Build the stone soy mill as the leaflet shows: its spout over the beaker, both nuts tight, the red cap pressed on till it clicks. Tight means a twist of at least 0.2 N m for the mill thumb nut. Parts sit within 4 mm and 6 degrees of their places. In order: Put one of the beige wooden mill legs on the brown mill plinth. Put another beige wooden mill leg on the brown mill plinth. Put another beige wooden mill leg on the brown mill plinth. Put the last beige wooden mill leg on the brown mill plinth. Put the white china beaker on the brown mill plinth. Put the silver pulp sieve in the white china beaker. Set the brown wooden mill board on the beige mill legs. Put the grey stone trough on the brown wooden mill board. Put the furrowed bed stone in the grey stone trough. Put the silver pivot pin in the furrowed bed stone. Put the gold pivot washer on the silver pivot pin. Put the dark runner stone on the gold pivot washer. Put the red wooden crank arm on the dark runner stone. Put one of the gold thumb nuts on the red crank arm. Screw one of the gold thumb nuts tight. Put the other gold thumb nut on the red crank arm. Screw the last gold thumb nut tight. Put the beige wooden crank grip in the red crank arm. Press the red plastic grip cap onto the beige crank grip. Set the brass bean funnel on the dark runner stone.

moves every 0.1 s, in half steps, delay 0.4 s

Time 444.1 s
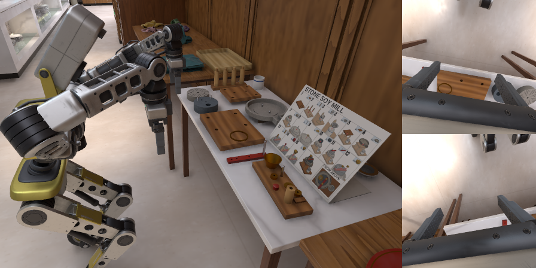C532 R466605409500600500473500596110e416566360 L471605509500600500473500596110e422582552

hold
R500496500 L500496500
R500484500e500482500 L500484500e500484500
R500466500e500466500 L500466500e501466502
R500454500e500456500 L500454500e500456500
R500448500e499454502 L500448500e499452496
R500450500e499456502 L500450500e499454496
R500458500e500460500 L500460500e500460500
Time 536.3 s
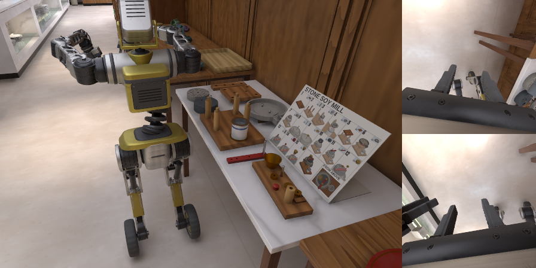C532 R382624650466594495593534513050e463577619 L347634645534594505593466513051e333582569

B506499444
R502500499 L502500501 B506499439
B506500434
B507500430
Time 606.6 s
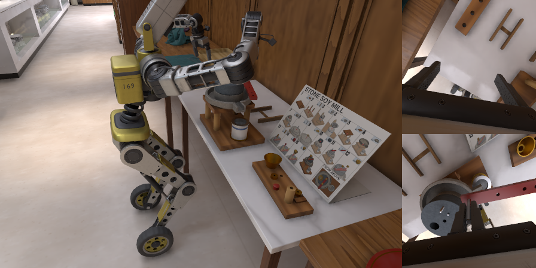C532 R546594522500600500508500400009e527565456 L502612634520597516561500421110e429569661

R449494511500434500500
R452496504500434500500
R453500502498436501500
R456500499499436502500e498494499
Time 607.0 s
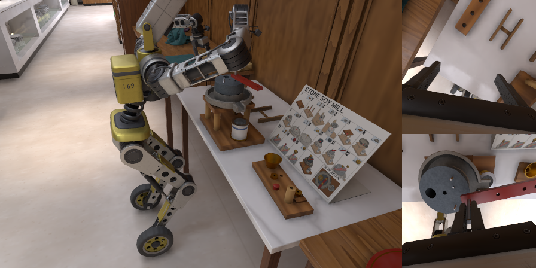C532 R534590527501600500554500416009e524556458 L502612634520597516561500421110e429569661

R458500497501436502500e490486492
R460500496500436500500
R460500496500436500500
R459500500500438500500
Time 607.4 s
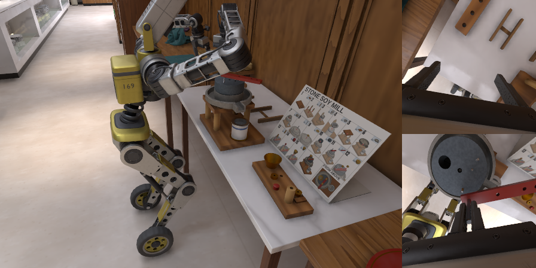C532 R524590528500600500588499453009e525556459 L502612634520597516561500421110e429569661

R461500502500442500500
R470500504500454500500
R480498503500470500500
R490498503500486500500
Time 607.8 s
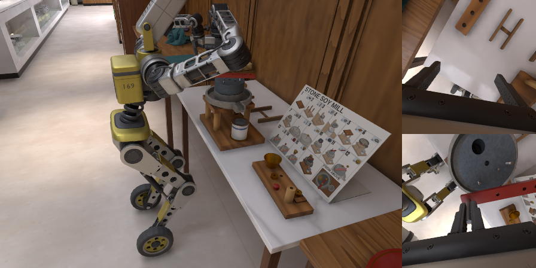C532 R515590528500600500600500500009e524555459 L502612634520597516561500421110e429569661

R496500501500496500500
hold
hold
R502512501
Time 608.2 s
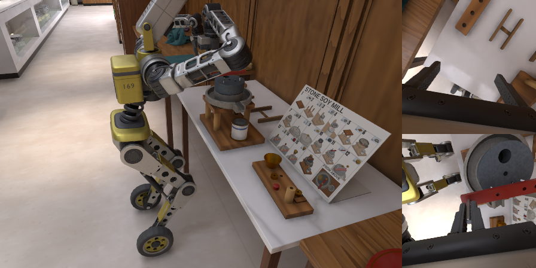C532 R509590528500600500595500530009e525556461 L502612634520597516561500421110e429569661

R502524501e501506498
R502530501e501506496
R501530502
R500530500
R500526500
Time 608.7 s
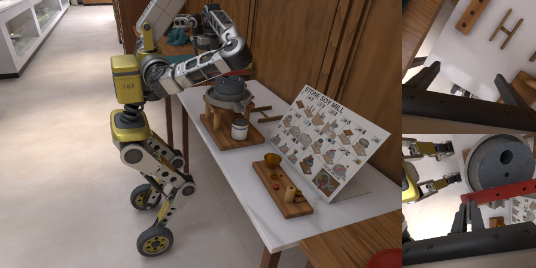C532 R509591528500600500595500531009e526557461 L502612634520597516561500421110e429569661

R500514500
hold
hold
R500502500498500501516
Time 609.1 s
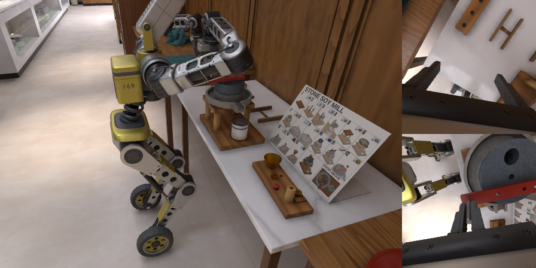C532 R509597529500600500595500531009e526559460 L502612634520597516561500421110e429569661

hold
R500500500
hold
R500484500
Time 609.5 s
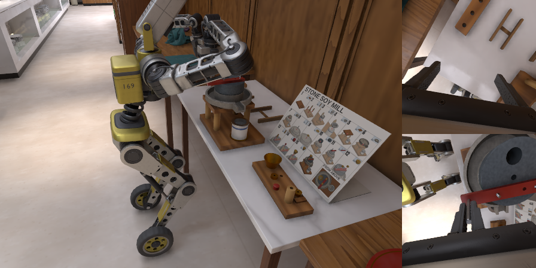C532 R509599529500600500595500531009e527560460 L502612634520597516561500421110e429569661

R500456500
R509432494500502500519e484472496
R524420481e470458479
R546448461500510500500e461466454
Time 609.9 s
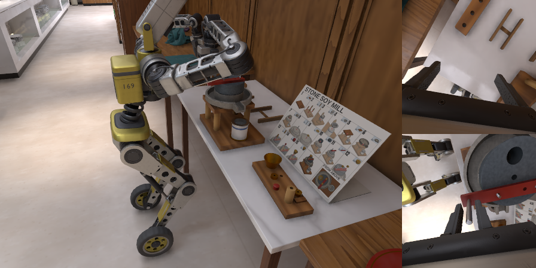C532 R509600529500600499595500531025e527560461 L502612634520597516561500421110e429569661

R565500441500522500500e473506435
R577542430500528500500e487542429
R576564428500530500500e490556430
R572570427499532498500
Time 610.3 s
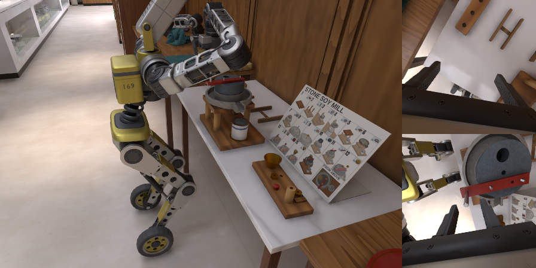C532 R510589528500600500595500530044e523553459 L502612634520597516561500421110e429569661

R567570424499532498500
R565568423500530500500
R562568422500530500500
R559570418499532498500
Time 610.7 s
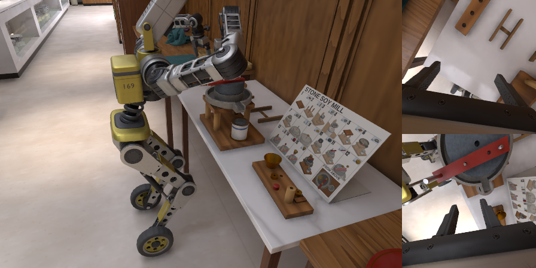C532 R527592513499600500599501511044e519559444 L502612634520597516561500421110e429569661

R554570415499532498500
R552568414499530498500
R549568413498530501500
R547570413500532500500
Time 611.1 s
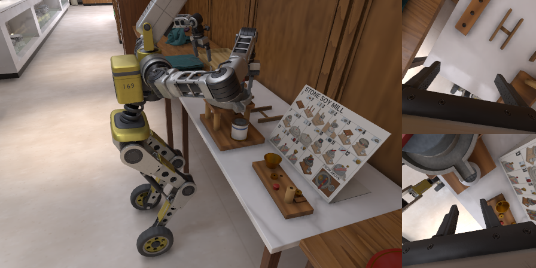C532 R541608496499600500599501487044e513572432 L502612634520597516561500421110e429569661

R545570410499532498500
R540568407499530498500
R535566406499526498500
R533566406499524498500
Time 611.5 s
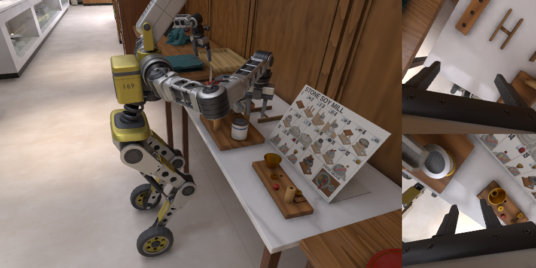C532 R553623476499600500593501464044e506581423 L502612634520597516561500421110e429569661

R531566405499522498500
R524562419500518500500
R517552446500512500500
R509536473
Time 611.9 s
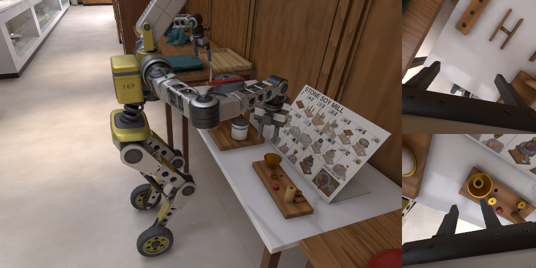C532 R561639456500600500583501444044e500586419 L502612634520597516561500421110e429569661

hold
R500502500
hold
hold
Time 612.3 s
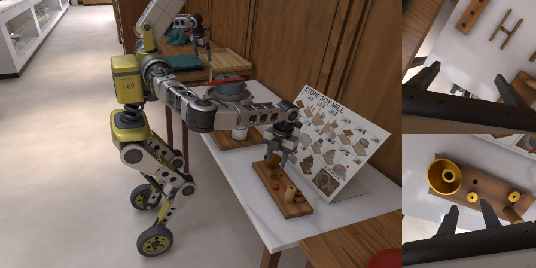C532 R566652438499600500574501433044e498589418 L502612634520597516561500421110e429569661

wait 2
R501500502
hold
R501500502
hold
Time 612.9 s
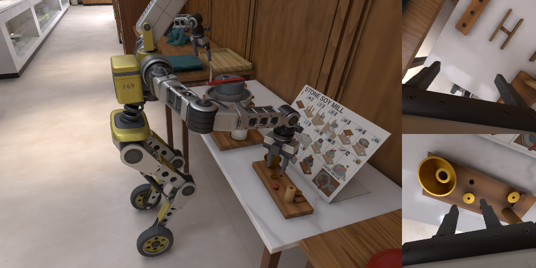C532 R567654437500600500574500433044e498589418 L502612634520597516561500421110e429569661

hold
R500518500
R501536502
R501542502
R500538500
R499530498
R500520500
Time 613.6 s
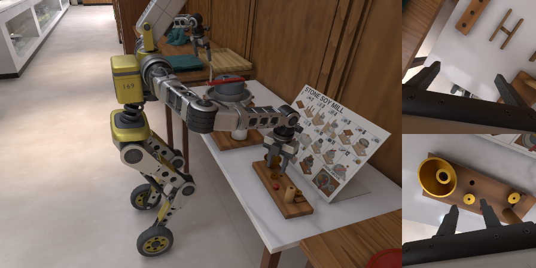C532 R567655438500600500574500433044e498589418 L502612634520597516561500421110e429569661

R500510500
hold
hold
R500500500500500500460
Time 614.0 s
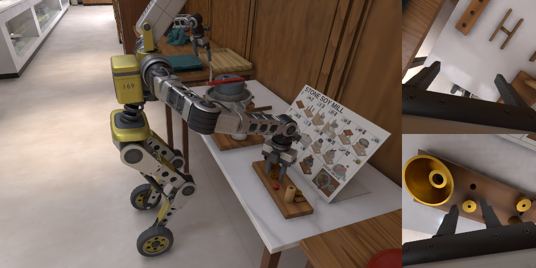C532 R567664438500600500574500433044e500590419 L502612634520597516561500421110e429569661

R500500500500500500460
R500500500500500500474
hold
hold
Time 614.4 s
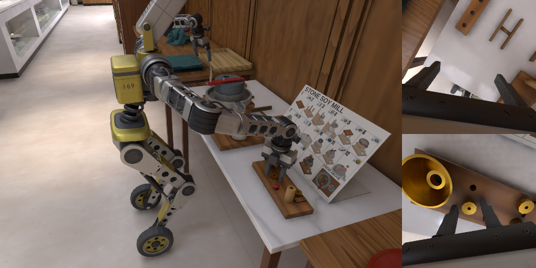C532 R567665438500600500574500433044e500591419 L502612634520597516561500421110e429569661

hold
R500480500
R499456502
R490430511500490500500
R479418524500476500500
R462426543498458501500
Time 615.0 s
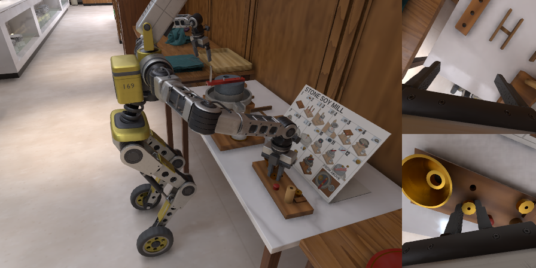C532 R567665438500600500574500433025e500591419 L502612634520597516561500421110e429569661

R450444554498442501500
R449454559501436502500
R452458560501436502500
R455460557501436502500
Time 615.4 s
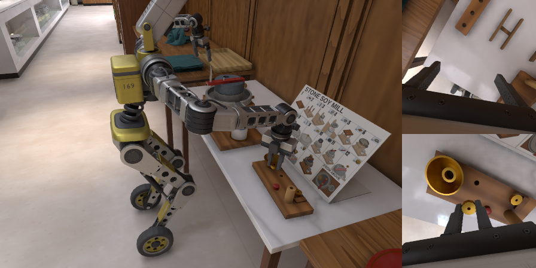C532 R565651440500600500580500440025e497589417 L502612634520597516561500421110e429569661

R460464554501434502500
R464464553501434502500
R467464554501436502500
R467464554501436502500e515486509
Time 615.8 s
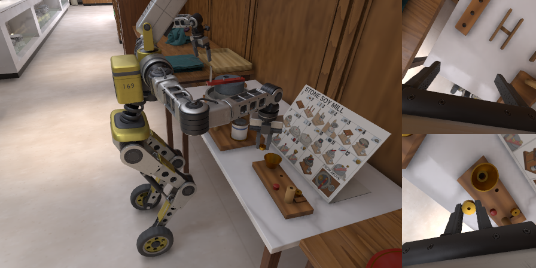C532 R554640453501600499598499481025e493589415 L502612634520597516561500421110e429569661

R469466554500436500500e519482509 Le499496498
R469466556500436500500
R471464555501436502500
R473464555501436502500
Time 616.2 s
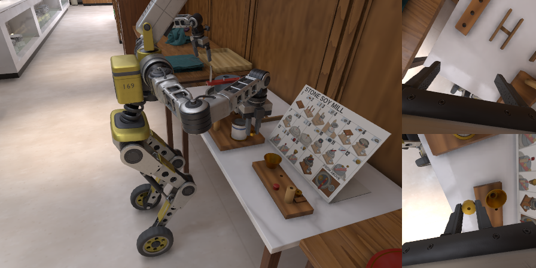C532 R546632465500600500595500531025e494588416 L502612634520597516561500421110e429569661

R475464556502436499500
R476464558500436500500
R478464558501438502500e537470532
R478464558501438502500e536466536
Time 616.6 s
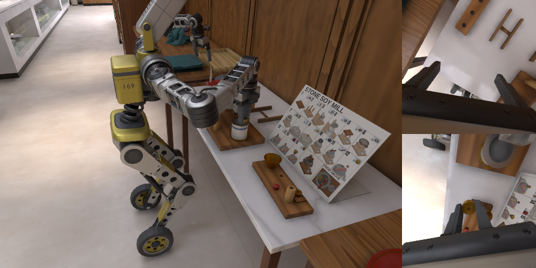C532 R540625475500600499573500568025e499584419 L502612634520597516561500421110e429569661

R480464559500436500500e537466540
R480464559500436500500
R483464560500436500500
R485464560500436500500
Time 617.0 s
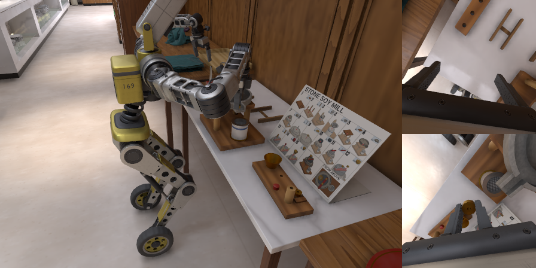C532 R534616490500600500526500597025e507578425 L502612634520597516561500421110e429569661

R485466562501436502500
R485466562501436502500
R488468563502436499500e528474559
R489476575502438499500e529474571
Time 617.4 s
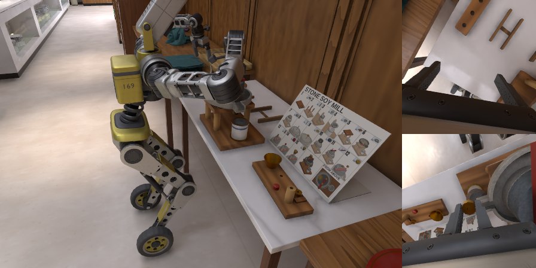C532 R530609501500600499483501599025e516571435 L502612634520597516561500421110e429569661

R490486587500442500500e530476583
R491496577500454500500
R494500555500470500500
R497500528502486499500
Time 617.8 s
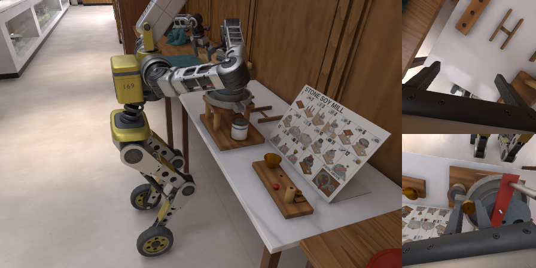C532 R527601515500600499438500579025e523566447 L502612634520597516561500421110e429569661

hold
hold
hold
R500500500
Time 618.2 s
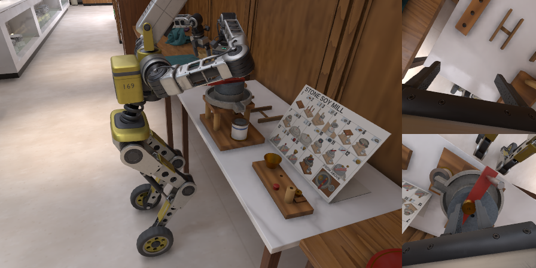C532 R524598533500600499412500547025e529562463 L502612634520597516561500421110e429569661

hold
hold
hold
R499500498
hold
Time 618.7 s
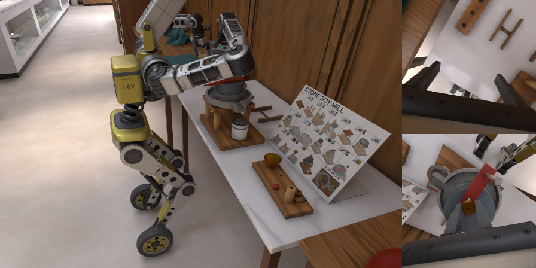C532 R524598534500600500411500546025e529562464 L502612634520597516561500421110e429569661

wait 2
R501512502
R501522502
R500526500
R500524500
R500514500
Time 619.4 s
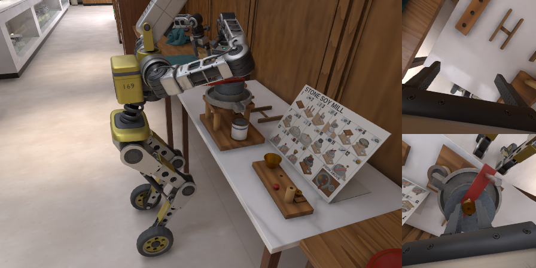C532 R524599534500600500411500546025e529562464 L502612634520597516561500421110e429569661

R500504500
hold
R500504500498500501500
R501504502498506501500
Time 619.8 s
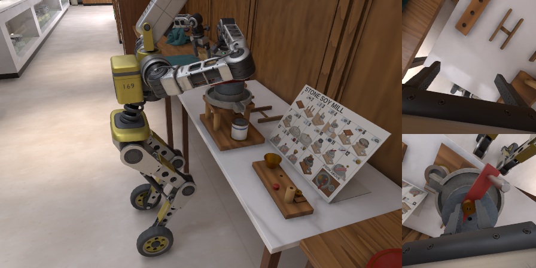C532 R524604534500600500411500546025e530565463 L502612634520597516561500421110e429569661

R501504502498544501500
R502504499500586500500e491480496
R502504499500606500500
R502504499500608500500
R502504499498608501500e489476499
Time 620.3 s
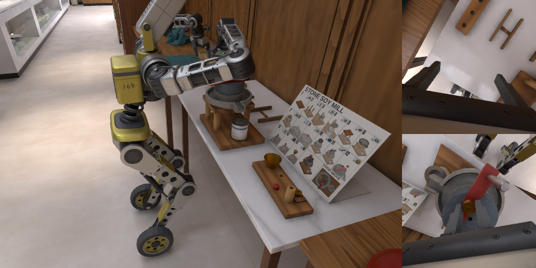C532 R524604534500600500412500547025e530565463 L502612634520597516561500421110e429569661

R502504499498610501500
R502504499498610501500
R502504499500608500500e487478497
R502504499500608500500
